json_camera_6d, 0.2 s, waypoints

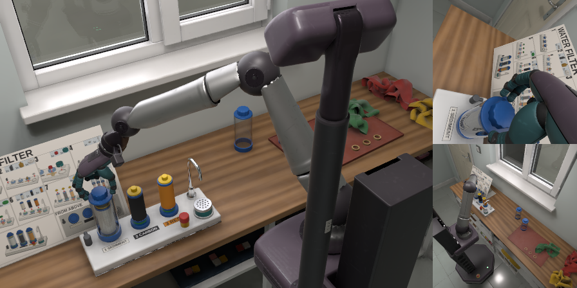R -319 131 1264, 7 78 62, -99 13 -7, 56, tips 15 11 124, 24 82 125, 6 82 125, -10 41 66, -21 39 60. Base. Camera 1868, -4 -79 -61
{"arm": {"position": [-0.319, 0.131, 1.264], "rotation": [0.136, 0.606, -0.784, -0.989, 0.135, -0.067], "gripper": 0.056, "thumb": [0.015, 0.011, 0.124], "index": [0.024, 0.082, 0.125], "middle": [0.006, 0.082, 0.125], "ring": [-0.010, 0.041, 0.066], "little": [-0.021, 0.039, 0.060]}, "base": [0.000, 0.000, 0.000]}

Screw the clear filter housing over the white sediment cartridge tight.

{"arm": {"position": [-0.320, 0.127, 1.263], "rotation": [0.667, 0.426, -0.611, -0.743, 0.435, -0.508], "gripper": 0.056, "thumb": [0.014, 0.011, 0.124], "index": [0.024, 0.082, 0.125], "middle": [0.006, 0.082, 0.125], "ring": [-0.010, 0.041, 0.065], "little": [-0.021, 0.039, 0.059]}, "base": [0.000, 0.000, 0.000]}
